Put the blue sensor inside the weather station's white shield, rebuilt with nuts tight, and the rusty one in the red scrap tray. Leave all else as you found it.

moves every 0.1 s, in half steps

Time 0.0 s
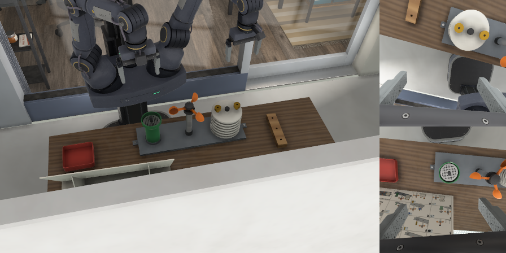C551 R459728487500600500593500537110e406688542 L551742532500600501407500463110e516689601

R498498501 L498496501
B500503498
B501512495
R499496504 L499498504 B503524490
L504500505 B505536484
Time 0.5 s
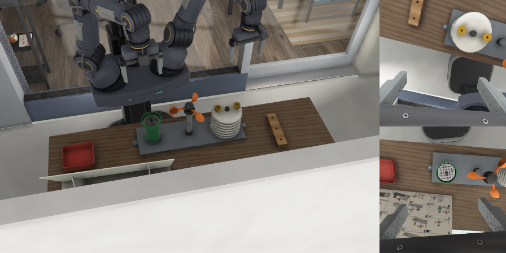C551 R462727488500600500594500535110e410688544 L556742531500600501406501465110e521689601

B506547479
B507555476
B508559474
B509562472
B509565470
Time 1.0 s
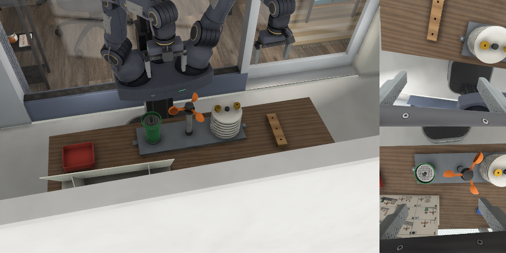C551 R483727493500600500597500526110e434688553 L581742526500600501403500475110e550689600

B508561472
B508559474
B507553477
B506546480
B504535484
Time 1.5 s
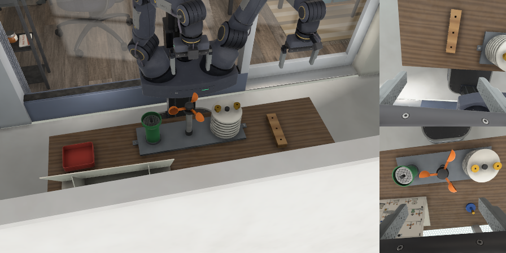C551 R503728495500600500599500517110e460688559 L603742520500600501401500483110e580689595

B502523489
B501511495
hold
hold
hold
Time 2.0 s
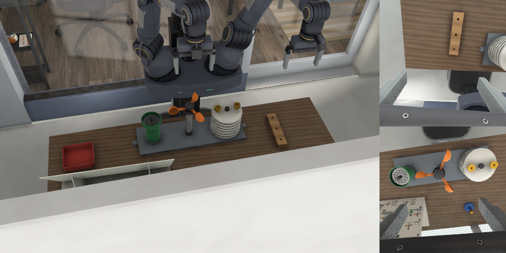C551 R504727496500600500599500516110e465687561 L605742519500600501401500485110e586689594

hold
hold
hold
hold
R482512509 L485506501500524500460
R464528517 L471516497500550500460
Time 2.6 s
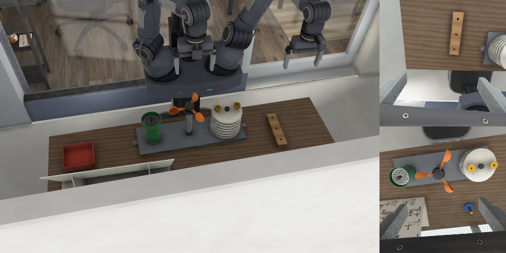C551 R504729496500600500599500516110e464687561 L605743518500600501400500491110e586689594

R443542524 L456524494500578500460
R430554529 L445530494500598500500
R422564532 L440534493497608499460
R415570536 L439536494497614499460
R413572537 L439538494500614500465
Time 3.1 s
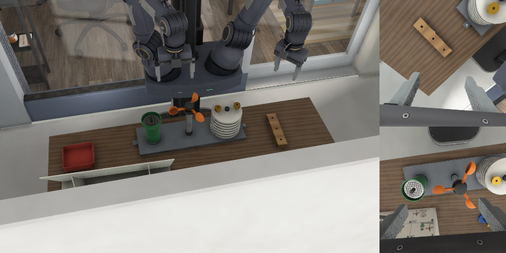C551 R485745504500600500599500516110e445685571 L591752516501600500431500572066e586689595

R413570537 L440538492500614500500
R415570536 L442538491500612500500
R416570538 L440538493500614500500
R417570536 L439538494498614501500
R417570536 L439536494498616501500
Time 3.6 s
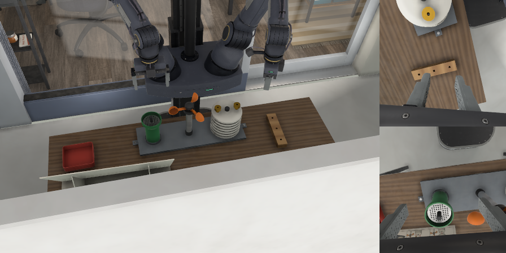C551 R462765513500600500599500516110e427689580 L574763514501600500531500595038e586690590

R425562533 L442536493500614500500
R434552530 L442538493500612500500
R450540522 L440540493500614500500
R469526515 L442536493500614500500
R486510507 L447534493500606500500
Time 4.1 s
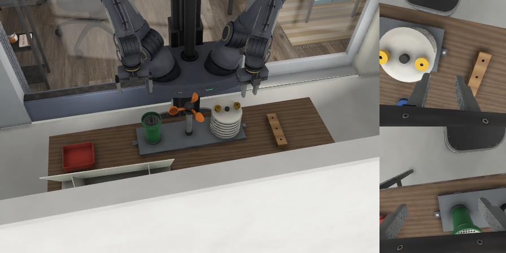C551 R447779519500600500599500516110e419692587 L558774511501600500598499519038e586692580

L449532495499598503500
L461524497499574503500
R501496502 L474514499500552500500e510514473
L487506500500526500500e511512483
Le507504495
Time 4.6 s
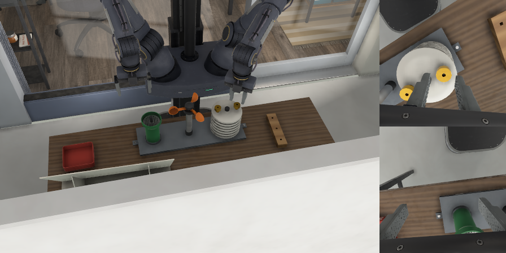C551 R446779519500600500599500516110e419693587 L549780509500600500591500459038e588695572

hold
L501496502
L501496502500500500500
hold
R501496504
R499494504
hold
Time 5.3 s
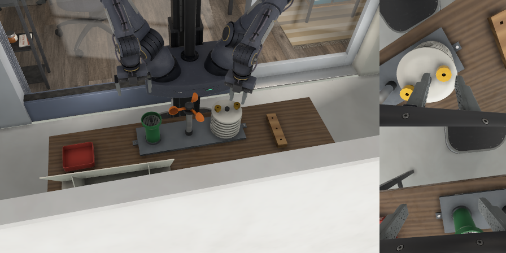C551 R446779519500600500599500516110e418693587 L549780509500600500591500459038e588695572

L501498502
hold
hold
L503512501
L503528501
L503534501
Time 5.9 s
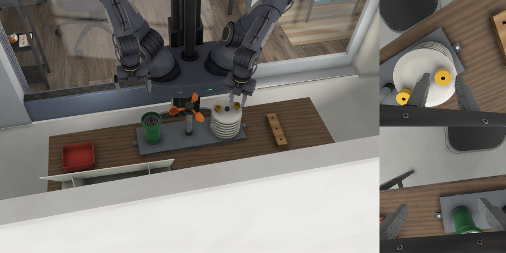C551 R446779519500600500599500516110e418693587 L550785509500600500591500459038e588696571

L501528502500500500478
L501514502
L501504504
hold
hold
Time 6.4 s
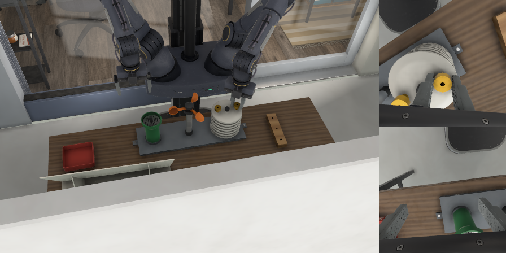C551 R446779519500600500599500516110e418693587 L550788509500600500591500459027e589697569

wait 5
L501494502
hold
hold
L501494502500452500500
L501494502500402500500
L501494502500382500500
L501494502500384500500
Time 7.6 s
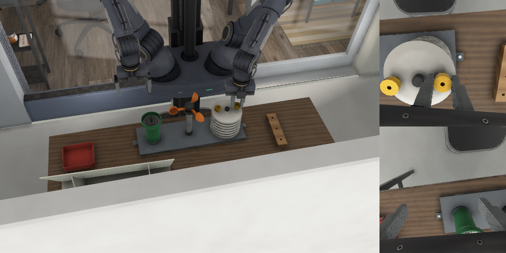C551 R446779519500600500599500516110e418693587 L549788510500600500599500514025e586695570

L501494502500382500500
L503494501500382500500
L503494501500384500500
L503494503500382500500
L503494503500382500500
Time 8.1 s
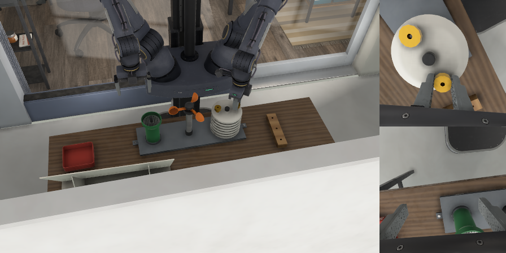C551 R446779519500600500599500516110e418693587 L549788509500600500542500591025e581693572

L503494503500382500500
L503494503500382500500
L504494505501384502500
L504494505501384502500
L504494505502384499500
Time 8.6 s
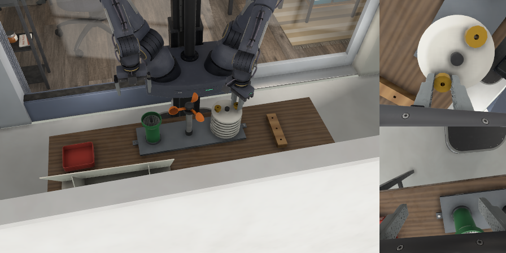C551 R446779519500600500599500516110e418693588 L549788509500600499429500571025e577691573

L502494506502384499500
L503494508503384501500
L503494508503384501500
L503494508503382501500
L500494506503384501500
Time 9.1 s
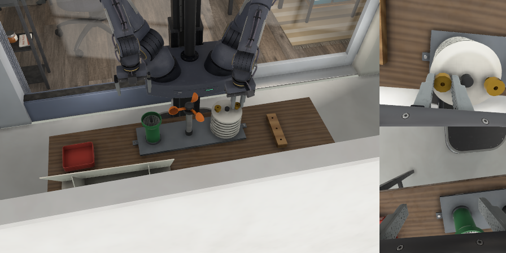C551 R446779519500600500599500516110e418693588 L550788509501600499405500469025e572689574

L500496506501384502500
L500496506501384502500
L500496506501382504500
L499496504501384504500
L499496504501384502500
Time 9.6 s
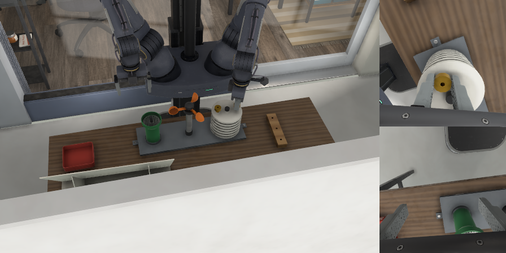C551 R446779519500600500599500516110e418693588 L550788509500600500483500401025e566688575

L499496504501382502500
L499496504501382502500
L499496503500382500500
L499496503500382500500
L499496503501384502500e451498505
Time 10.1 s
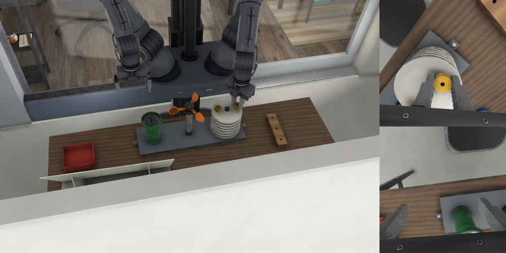C551 R446779519500600500599500516110e418693587 L550788510500600500573500432025e559687576

L501496502501390502511e421500504
L500496500500430500500
L500494500500468500500e465504502
hold
L501496502
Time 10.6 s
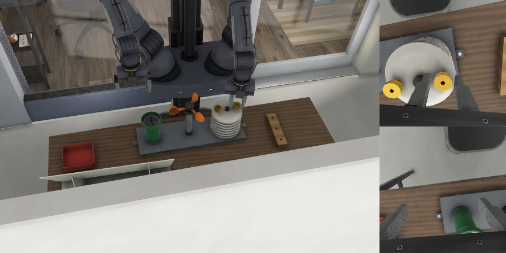C551 R446779519500600500599500516110e418693587 L549787509500600500600500493036e546688577

hold
L503498503500500500500
hold
hold
L501498502
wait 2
L501498502500550500500e499500498
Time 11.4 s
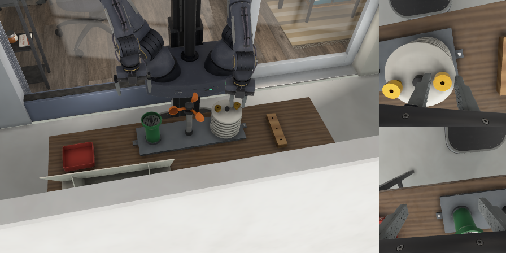C551 R446779519500600500599500516110e418693587 L550787509500600500600500492036e546688576

L501498502500598500500
L501498502500616500500
L503496503498618501500
L501496504498618501500
L501498502500618500500
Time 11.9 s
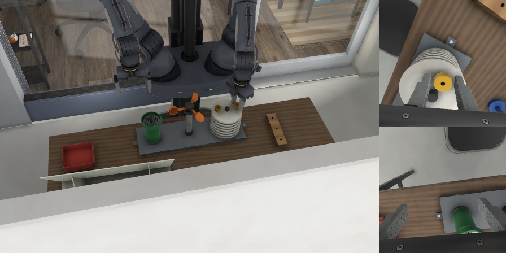C551 R446779519500600500599500516110e418693587 L550787510500600500546500411036e555687576

L501498502499618498500
L501496502499618498500
L501496502500616500500
L501498502500618500500
L501498502500618500500
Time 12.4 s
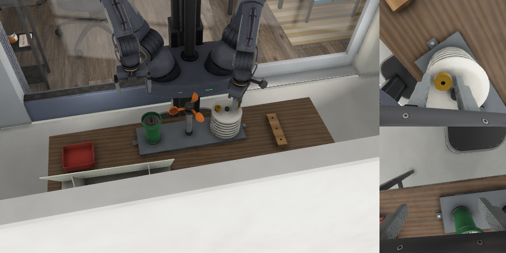C551 R446779519500600500599500516110e418693587 L550787509500600500452500412036e564688575

L501498504500618500500
L501496502500616500500
L501496502500616500500
L501498502500618500500
L501498502500618500500
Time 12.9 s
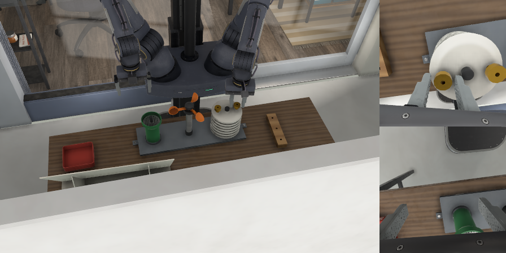C551 R446779519500600500599500516110e418693587 L550787509500600500401500515036e571689574

L501498502500616500500
L501498502498616501500
L501498502498618501500
L501496504499616498500
L499496503499616498500
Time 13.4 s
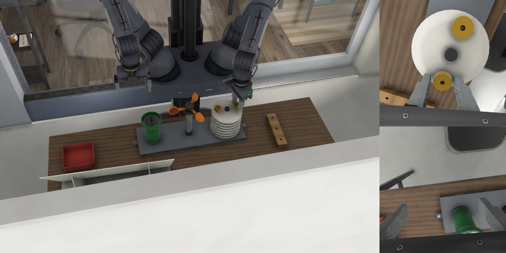C551 R446779519500600500599500516110e418693587 L550787509500600500468500595036e576691573

L501498502500616500500
L501498502500616500500
L501498502500616500500
L501498502500618500500
L501498502498618501500
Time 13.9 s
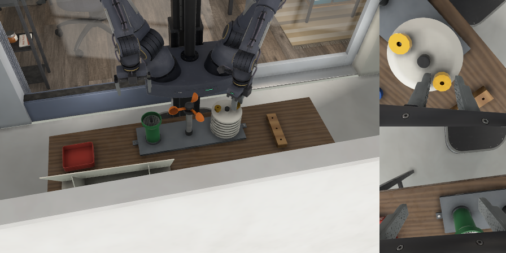C551 R446779519500600500599500516110e418693587 L550787509500600500570500571036e581693572

L501496502498618501500
L501496502500616500500
L499498503500616500500
L501498502500608500480
L501498504500574500500
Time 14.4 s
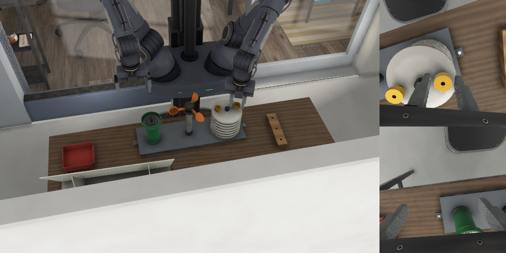C551 R446779519500600500599500516110e418693587 L550787509500600500596500471036e586695570

L501496502498530501500
hold
hold
hold
L501498502500500500500
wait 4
L501500502
hold
hold
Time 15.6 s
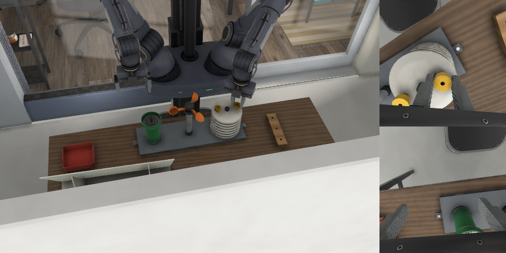C551 R446779519500600500599500516110e418693587 L550787509500600500591500459027e586695571

L501500502500452500500
L501500502500402500500
L501500502500382500500
L501500502500382500500
L501500502501382502500
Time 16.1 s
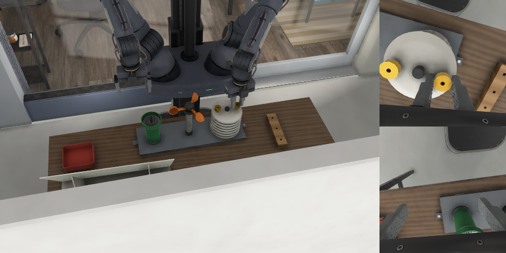C551 R446779519500600500599500516110e418693587 L549787509500600499589500545027e583693572

L501500502501382502500
L503500503501378502500
L503500503501382502500
L503500503500382500500
L503500503500380500500
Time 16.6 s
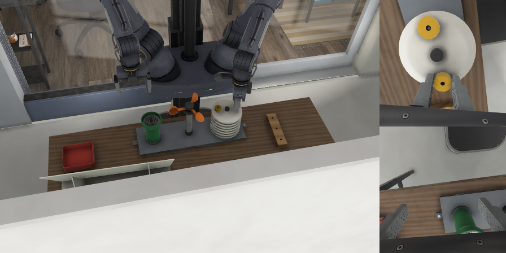C551 R446779519500600500599500516110e418693587 L549787509500600500511500599027e579692573

L503500503500380500500
L504500505503380501500
L504500505501382502500
L504500505502382499500
L502500506502380499500
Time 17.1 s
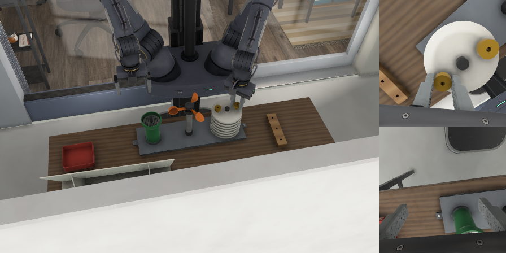C551 R446779519500600500599500516110e418693587 L549787509500600499411501545027e574690574

L502500506503382501500
L502500506503382501500
L502500506501384502500
L500500506501382502500
L500500506501382502500
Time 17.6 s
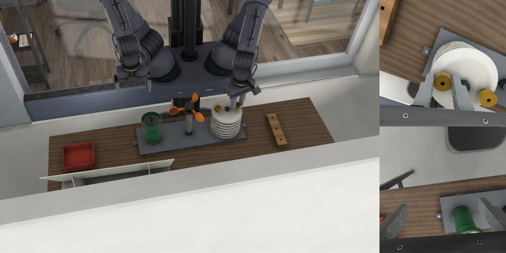C551 R446779519500600500599500516110e418693588 L550787509501600499413500451027e569689575

L500500506501380502500
L500500506501382502500
L499500504501382504500
L499500504501380502500
L499500504501382502500
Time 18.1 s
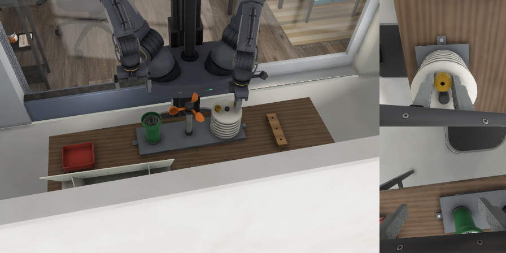C551 R446779519500600500599500516110e418693588 L550787509500600500516500401027e563688575

L499500504501382502500
L499500503501380502500
L499500503500382500500
L499500503500382500500e445500500
L501500502501388502510e415504500
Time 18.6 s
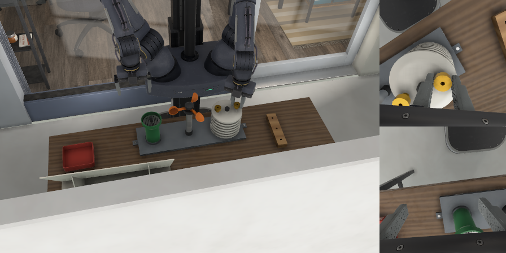C551 R446779519500600500599500516110e418693587 L550787510500600500595500469027e553687576

R501498502 L501500502500426500509e423508499
L501500502500468500500
Le482504498
hold
hold
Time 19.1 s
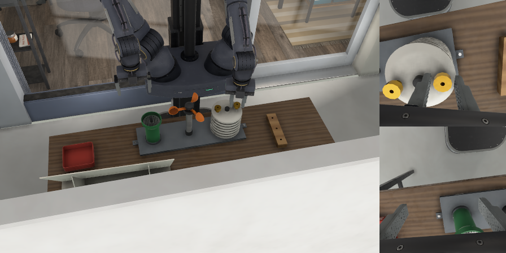C551 R446779519500600500599500516110e418693587 L549787510500600500600500492036e542688577

hold
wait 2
L501496502499548498500e502500499
L501498502499598498500
L501498502500618500500
L503498501500616500500
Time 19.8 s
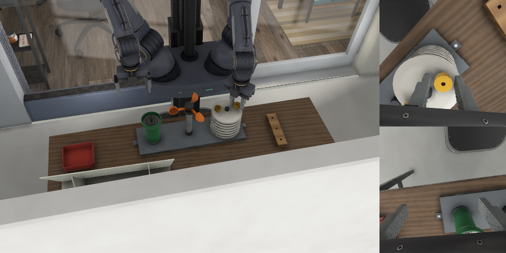C551 R446779519500600500599500516110e418693587 L549787509500600500572500431036e547687576

L503496501500616500500
L501496502500616500500
L501496502500616500500
L501498504500616500500
L501498504500616500500
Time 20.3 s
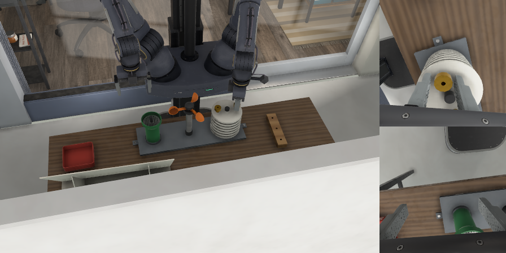C551 R446779519500600500599500516110e418693587 L550787510501600500471500404036e559687576

L501498502498616501500
L501498502500616500500
L501496502500616500500
L501496502500618500500
L501498502500616500500
